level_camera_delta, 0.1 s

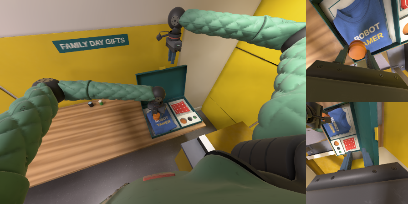R 115 313 630, 0 100 0, -31 0 95, 30. L 25 602 405, 0 100 -1, 93 0 -37, 51. Base. Head -18 48. Camera 724, 0 75 66, 100 0 0

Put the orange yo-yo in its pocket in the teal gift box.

R500500500500500500501 L542501500500508500493
